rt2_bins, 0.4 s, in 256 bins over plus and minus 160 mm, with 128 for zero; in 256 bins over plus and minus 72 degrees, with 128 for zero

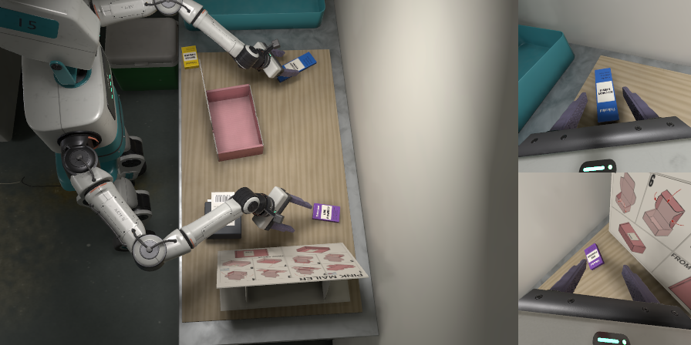R 646 -440 109, 66 -12 -75, -67 -56 -50, 86. L 750 151 73, 66 25 -71, 35 -94 -1, 86. Base. Camera 380 -797 1616, 11 33 -94, 98 -20 4

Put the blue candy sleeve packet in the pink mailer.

0 180 138 109 93 139 156 84 128 128 128 128 128 128 84 128 128 128
